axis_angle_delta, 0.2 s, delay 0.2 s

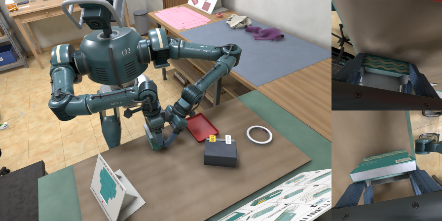R 415 114 54, 0 0 -100, -98 -20 0, 86. L 408 138 28, 15 -65 -75, 98 21 1, 85. Base. Camera 1005 97 693, -74 9 -66, 20 98 -9

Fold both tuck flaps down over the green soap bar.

right position: 0.0 0.0 0.0; gripper: 7.5
left position: 0.0 0.0 0.0; rotation: 0.23 -0.80 -0.55 0.1; gripper: 7.6
base: 0.0 0.0 0.0
